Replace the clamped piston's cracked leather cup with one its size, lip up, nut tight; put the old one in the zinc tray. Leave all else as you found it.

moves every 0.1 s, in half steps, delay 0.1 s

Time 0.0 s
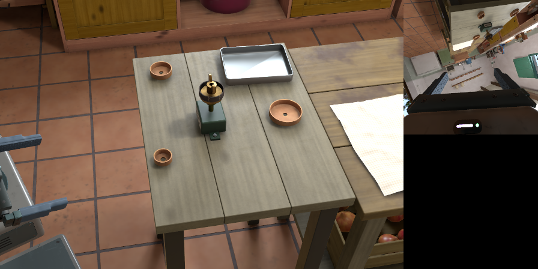C547 R442665384579531552454474585110e388599427

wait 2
R502502502
R503506504500496502500
R505508507498494504500
R505510507497492506500e506500499
R506514513497490508500e508502497
R508518513497488508500e505500495
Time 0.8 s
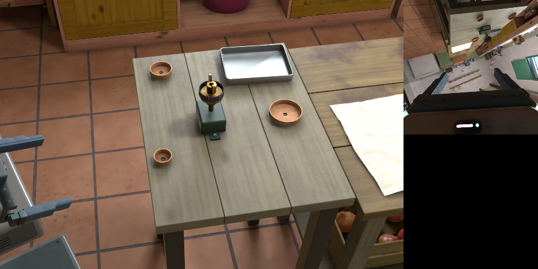C547 R443667386575535556451474583110e388599426

R510520515495486507500e505500495
R512522518493484509500e505500495
R511524522493482509500e505500495
R511526524493480509500e505500493
R511528524491480511500e505500493
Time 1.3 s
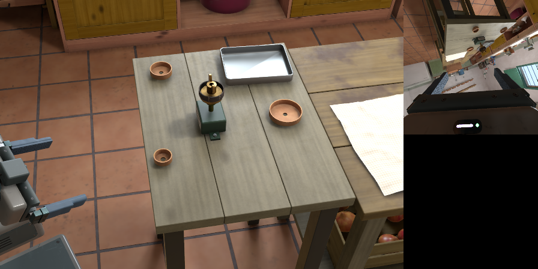C547 R446673391564543564441474576110e389599424

R511528526489478511500e505500493
R511528528489474509500e507502493
R511528528487472508500e507502493
R510528529487472508500e505502493
R510526529485470508500e503500492
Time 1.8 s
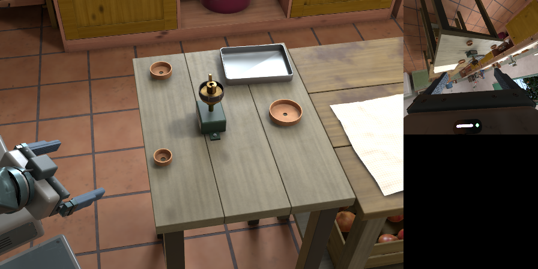C547 R449680398543555571427476564110e391599422

R510526529483468506500e501500492
R510524529481466504500e499500492
R510522529482466502500e499500494
R513520528482466500500e497500494
R515516528480466498500e497500496
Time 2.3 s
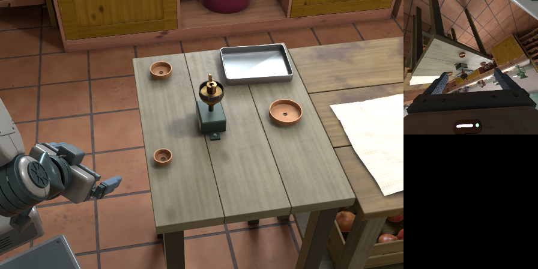C547 R451687406519568570411482542110e391599420

R515514528478464495500e496498498
R517512528476464495500e496498498
R519512527477464493500e496500500
R523508527477464491500e496500500
R527506529477464489500e498500502
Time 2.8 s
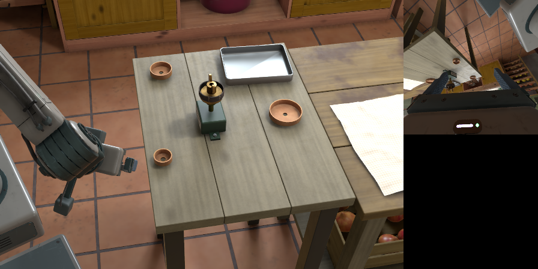C547 R456690414501582558401492513110e390599420

R529504530477464487500e498500502
R533502530478464485500e498500504
R535498530476464485500e500500504
R536494535478464483500e500500504
R538492535480466481500e498500504
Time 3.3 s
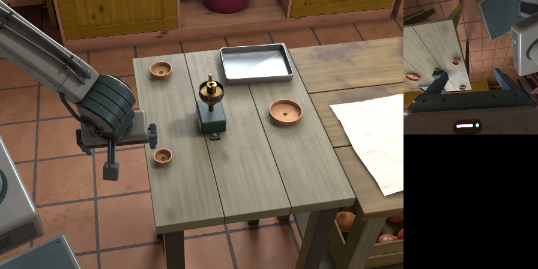C547 R464691422496592538402504479110e390599421

R540490537480468481500e499500506
R542488539480468479500e501500506
R545488542482468480500e503500504
R549488544483470478500e506500503
R548486548485472478500e508502503
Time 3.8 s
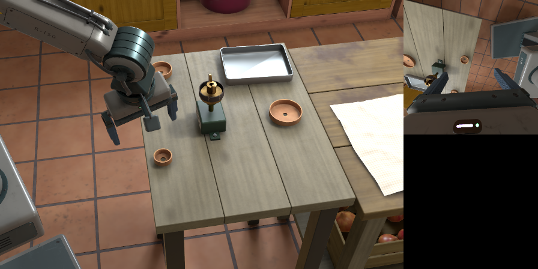C547 R476688433505598521415515449110e391599422

R546484550487472476500e508502503
R544482548489474478500e508502503
R541482547491478479500e508500503
R533482546494480481500e506500501
R527482542496482483500
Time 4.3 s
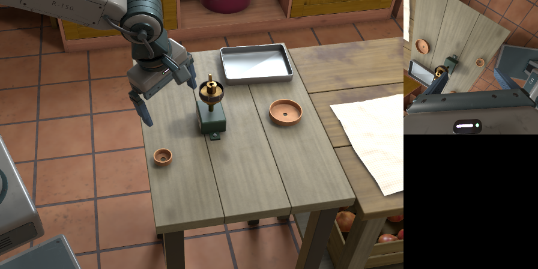C547 R487683446521597513434524429110e393599422

R522484535496486487500
R518488530497488490500
R513490522499490492500
R508492513499494494500
R503496506
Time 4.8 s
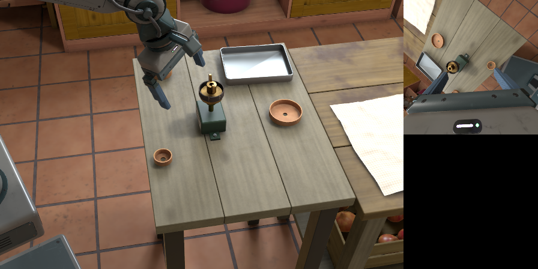C547 R492680454529595513445528421110e394600423

hold
hold
R500500500
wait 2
R507502511500504504460
R513504522497510508460
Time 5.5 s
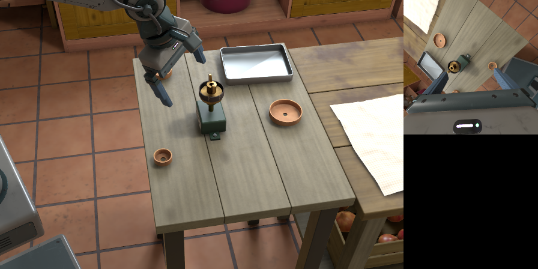C547 R493679456529595513445527421098e395600423

R524506537496516514464e559516495
R528506550496520518500e579526498
R535508559495524522500e595536512
R538510567495526524500
R536512565495526522500
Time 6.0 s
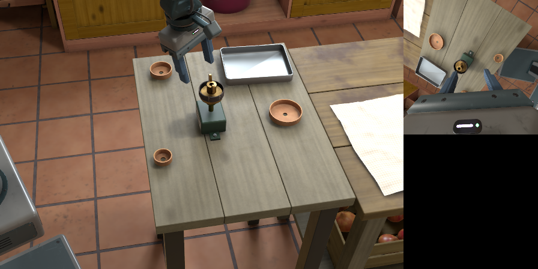C547 R501681469514599505427513433062e417608425

R532514554496522520500
R521518541496518516500
R514522530497514512500
R508522515497508508500
R503518504
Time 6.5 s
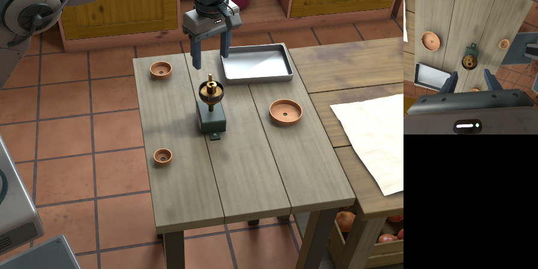C547 R506686480500600500416500445062e432618433

R500510498
hold
hold
hold
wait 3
R500514500502500500496
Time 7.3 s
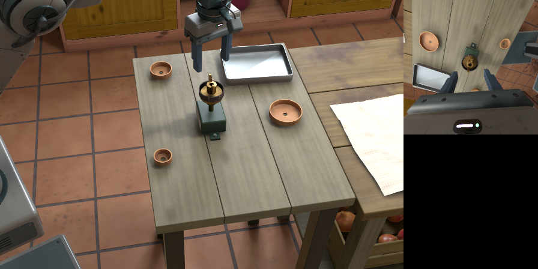C547 R506688479500600500417500445062e432618433

R502530502
R504548500500498500500
R502558500
R500554500500498500500
R500544500
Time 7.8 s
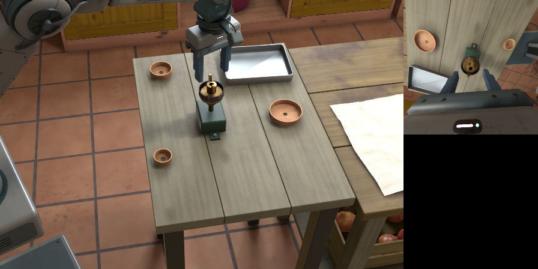C547 R506698480500600500417500444058e435620434

R500532500
R500522500
R500510502
hold
R500500500
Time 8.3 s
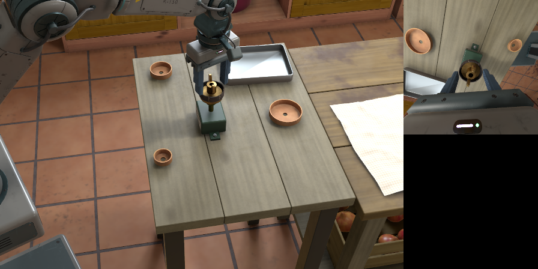C547 R507705480500600500417500444058e436621434

R500500500500500500460
R500500500500500500460e503500492
R500500500500500500477
hold
R502498500500498500500
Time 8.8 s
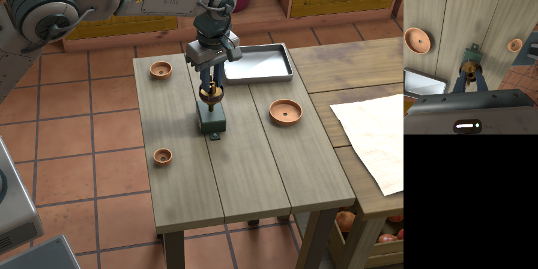C547 R506705480500600500417500444022e436621433

R502498500500480500494
R502498500500460500500
R502498500500438500500
R502498500502420500500
R502498500502414500500
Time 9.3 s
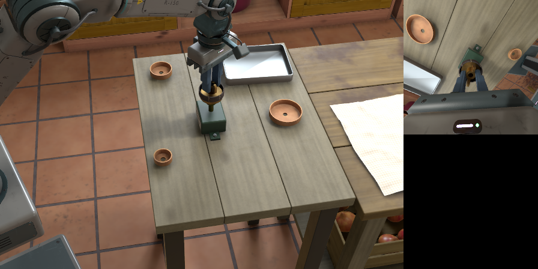C547 R506705480500600500441500419021e438622431

R502498500502420500500e513510479
R502500500500434500500
R502500502500450500536
R502500502500472500500
hold
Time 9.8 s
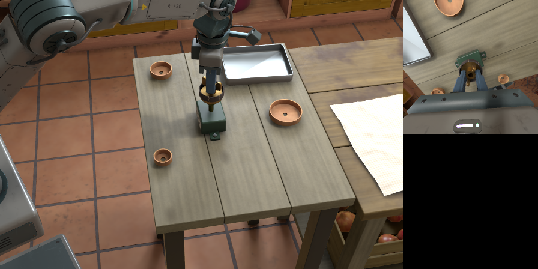C547 R506705480500600500497500400049e440623428

hold
hold
hold
R489486489500496500500
R479474473500492500500
R467478454502492500500
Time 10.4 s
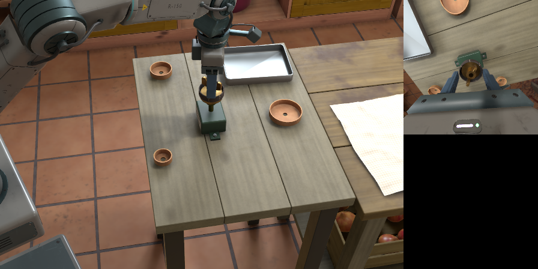C547 R505703478500600500501500400057e437621426

R471492442502492500500
R506498438500492500500e490494465
R545500447498492500500
R568502486500492502500
R565502528500490500500
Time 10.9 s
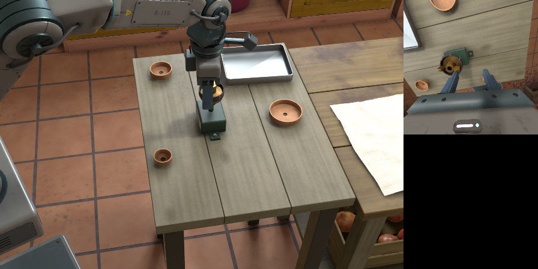C547 R505701466500600500508500400058e435619419

R531500560498490500500
R490500567500492500500
R452498544500492498500
R435498508500492498500
R448498463500492500500e460464465
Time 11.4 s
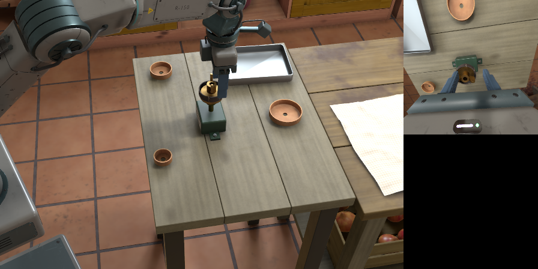C547 R507701477500600500517500401057e437621424

R480498435502492500500
R526500439502492502500
R559500463500490502500
R569502509498490500500
R553502547498492500500
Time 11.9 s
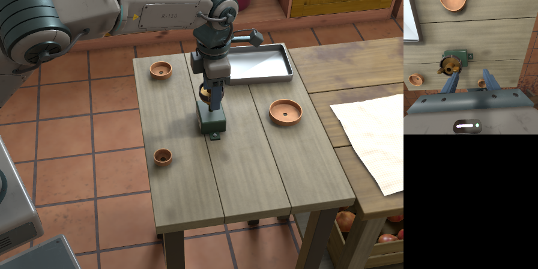C547 R511701466499600500525500403058e440624419

R510500566500492500500
R470500561500492498500
R441498525500492498500e468470494
R435498486500492500500
R464498447500492500500
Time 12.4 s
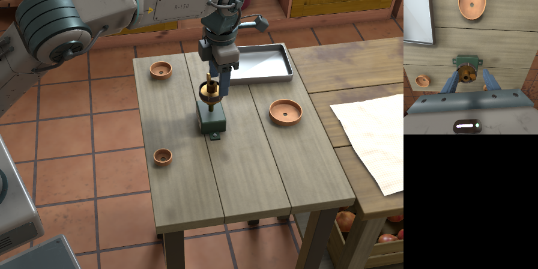C547 R507701477500600500533500405057e438622422

R502498432502492500500
R544500451502490502500
R569500482500490502500
R563502530498492500500
R535500561498492498500
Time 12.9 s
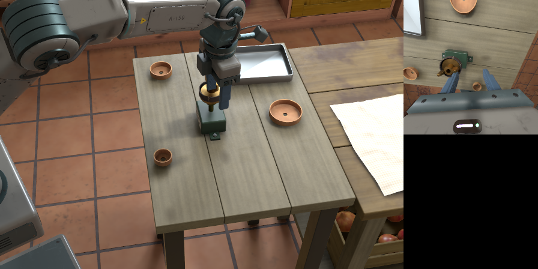C547 R514701467499600500540501409057e443627420

R490498565500492498500
R452500548500492500500e483482508
R437498506500492500500e464464479
R444498465500492500500
R482498437502490500500
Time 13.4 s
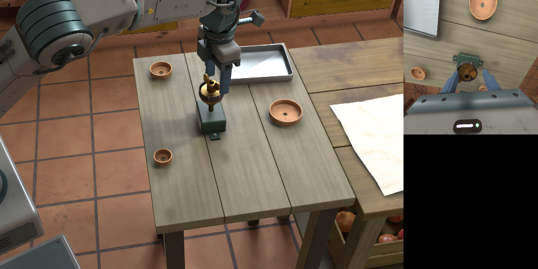C547 R506701476500600500547500412058e438622421

R524500436502490500500
R560500467500492502500
R571500509498492502500
R548502550500492500500
R512502568500492500500
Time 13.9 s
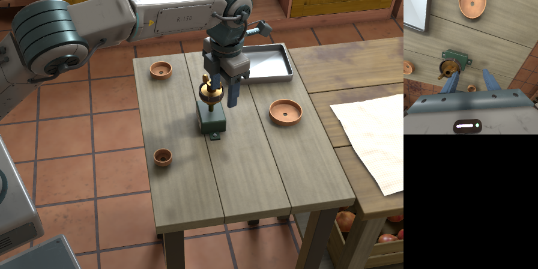C547 R516700469499600500555500416057e445629421

R467498556500490498500e496494520
R440498529500490498500e471468492
R440496481500492500500e460458469
R460498447500492500500e463466457
R506500436500492500500
